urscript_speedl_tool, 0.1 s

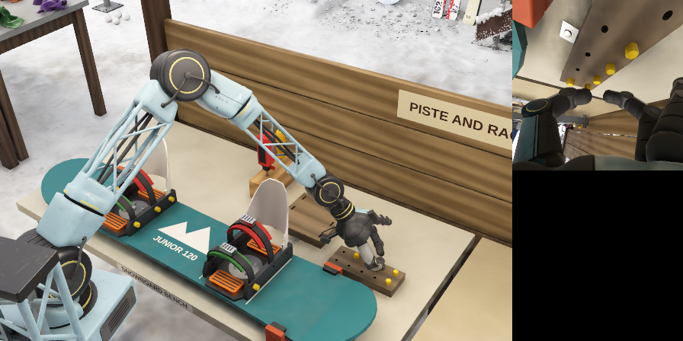R 267 1178 1221, 55 83 -10, 15 2 99, 17, tips 0 -21 158, 30 124 157, 0 19 160, -30 125 157. Base. Camera 1239, -4 58 81, 100 6 0

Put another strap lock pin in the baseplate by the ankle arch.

speedl(in_tool([0.002, 0.004, 0.005, 0.00, 0.00, 0.00]), a=5)
rq_move(227)
set_thumb([0.000, 0.000, 0.000])
set_index([0.000, 0.000, 0.000])
set_middle([0.000, 0.000, 0.000])
set_ring([0.000, 0.000, 0.000])
set_base([0.000, 0.000, 0.00])
